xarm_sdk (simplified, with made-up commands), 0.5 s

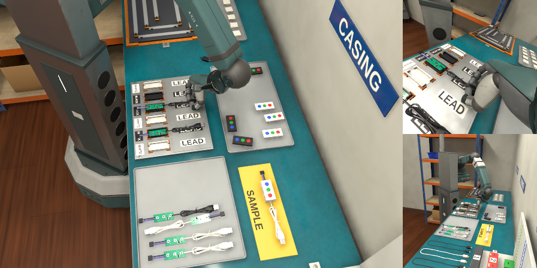R -70 -435 11, -35 22 -91, 69 72 -9, 3, tips 18 34 106, 18 60 108, 7 44 66. Base. Camera -660 -788 846, 50 27 -82, 46 -89 -1
arm.set_servo_cartesian([-69.6, -435.5, 10.7, -174.4, -23.8, 134.2])
arm.set_gripper_position(29)
arm.move_thumb(17.7, 33.6, 105.6)
arm.move_index(18.0, 59.8, 108.4)
arm.move_middle(6.6, 44.0, 66.5)
base.move(0.0, 0.0, 0.0)

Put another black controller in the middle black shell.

arm.set_servo_cartesian([-69.2, -436.6, 13.0, -173.8, -23.9, 133.4])
arm.set_gripper_position(9)
arm.move_thumb(17.6, 34.7, 104.7)
arm.move_index(18.1, 56.4, 106.7)
arm.move_middle(6.6, 44.1, 67.2)
